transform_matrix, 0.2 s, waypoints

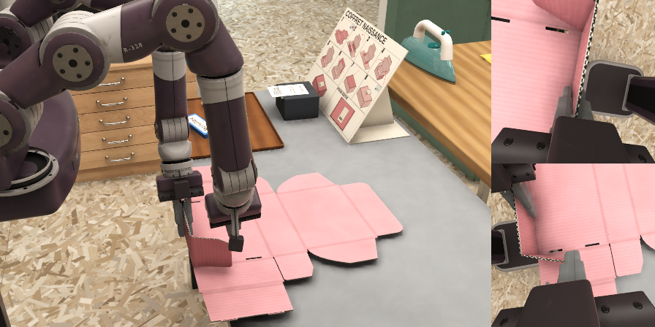R 418 -143 923, 7 48 -88, 100 -1 7, 0. L 338 -22 846, 0 -38 -92, -100 0 0, 7. Base. Camera 231 -1056 1632, 20 83 -52, 97 -24 -2
right matrix: -0.029 0.997 0.068 0.418 0.878 -0.007 0.478 -0.143 0.477 0.074 -0.876 0.923; gripper: 0.000
left matrix: -0.005 -1.000 -0.001 0.338 -0.925 0.005 -0.381 -0.022 0.381 -0.001 -0.925 0.846; gripper: 0.007
base: 0.000 0.000 0.000

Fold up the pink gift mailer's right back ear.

right matrix: -0.041 0.995 0.091 0.459 0.855 -0.012 0.518 -0.180 0.517 0.099 -0.850 0.919
left matrix: -0.005 -1.000 0.001 0.338 -0.916 0.004 -0.402 -0.022 0.402 -0.003 -0.916 0.851; gripper: 0.000
